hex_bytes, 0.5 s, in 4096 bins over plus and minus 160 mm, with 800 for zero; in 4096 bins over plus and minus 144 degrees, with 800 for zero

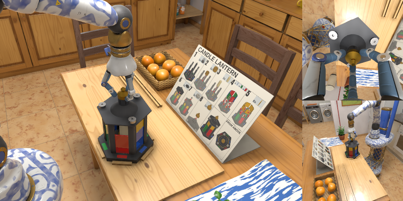R -80 511 695, 0 100 1, 100 0 8, 39, tips 0 -27 144, 25 15 146, -23 14 145. Base. Camera 763, 2 61 79, 100 -3 0

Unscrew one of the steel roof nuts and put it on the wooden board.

80380174D800800800B7C80080F8018008008007F07FF7FF800800800
